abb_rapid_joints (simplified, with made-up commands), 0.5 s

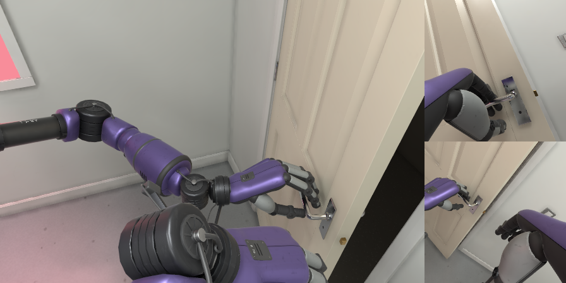R joints 100 35 -70 110 66 -99 69, 758 -172 1154, 0 0 -100, 100 0 0, 168, tips 26 -19 216, 37 182 218, 7 183 219, -22 184 213, -49 181 180. L joints 73 29 -83 91 -21 -47 109, 1043 66 986, 74 -33 -59, -64 -5 -77, 25, tips 26 -57 218, 37 -109 220, 7 -107 219, -21 -106 212, -48 -111 191. Torso joints 408. Camera 597 -408 1808, 22 69 -68, 95 -31 -1
T_ROB_R: MoveAbsJ [99.5,35.1,-70.2,110.2,65.5,-98.6,68.7], v10, fine, tool0;
T_ROB_R: g_MoveTo 168.0;
T_ROB_R: Set_thumb [26.2,-18.5,216.2];
T_ROB_R: Set_index [36.8,182.4,218.3];
T_ROB_R: Set_middle [6.9,183.1,219.3];
T_ROB_R: Set_ring [-21.9,183.8,212.8];
T_ROB_R: Set_little [-49.1,180.8,180.0];
T_ROB_L: MoveAbsJ [72.8,29.1,-82.6,90.6,-21.5,-47.4,108.6], v10, fine, tool0;
T_ROB_L: g_MoveTo 25.1;
T_ROB_L: Set_thumb [26.0,-56.8,217.6];
T_ROB_L: Set_index [36.8,-108.8,220.2];
T_ROB_L: Set_middle [7.0,-107.3,219.3];
T_ROB_L: Set_ring [-21.3,-106.3,211.8];
T_ROB_L: Set_little [-48.1,-111.3,191.3];
Set_torso [408.3];

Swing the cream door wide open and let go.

T_ROB_R: MoveAbsJ [99.6,35.1,-70.2,110.3,65.5,-98.7,68.8], v10, fine, tool0;
T_ROB_R: Set_thumb [26.1,-18.5,216.2];
T_ROB_L: MoveAbsJ [90.6,37.9,-95.2,102.2,9.7,-44.1,85.6], v200, fine, tool0;
T_ROB_L: g_MoveTo 24.4;
T_ROB_L: Set_thumb [26.1,-56.6,217.6];
T_ROB_L: Set_index [36.7,-106.8,219.2];
T_ROB_L: Set_middle [7.0,-108.1,219.4];
T_ROB_L: Set_ring [-21.3,-107.7,212.8];
Set_torso [406.9];
